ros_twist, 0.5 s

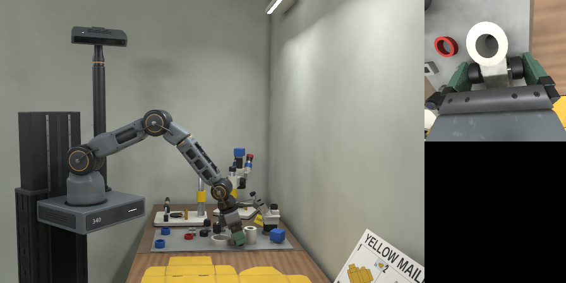R 569 285 834, 27 21 -94, 62 -78 0, 94. Base. Camera 1277 -910 1306, -57 82 -9, 82 57 1

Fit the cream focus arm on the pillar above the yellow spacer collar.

twist: {linear: {x: 0.003, y: 0.000, z: -0.003}, angular: {x: 0.00, y: 0.00, z: 0.00}}
gripper: {position: 0.054}
cmd_vel: {linear: {x: 0.000, y: 0.000}, angular: {z: 0.000}}
